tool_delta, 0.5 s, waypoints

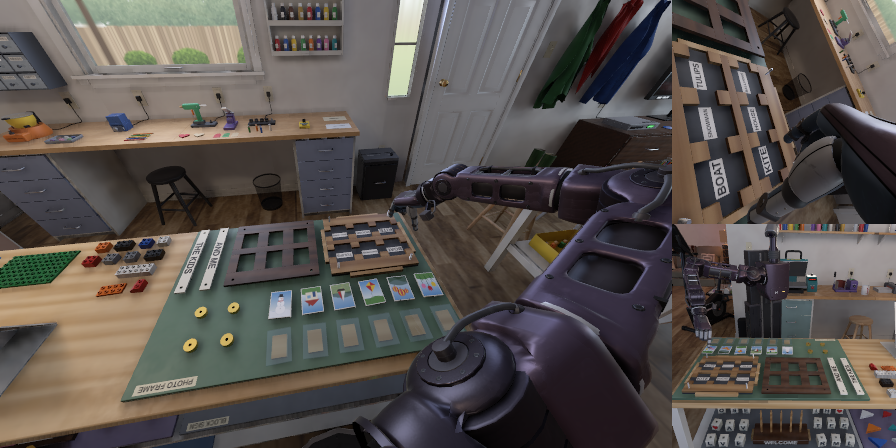R 194 421 502, 13 98 12, -70 0 71, 49, tips 13 -3 105, 13 80 106, 5 37 62, -9 33 55, -18 33 50. Base. Camera 567, 0 65 76, 100 0 0

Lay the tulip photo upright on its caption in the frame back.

R544392550485497424482t500517499i500483499m500500499r500501499l501500499 B500500500
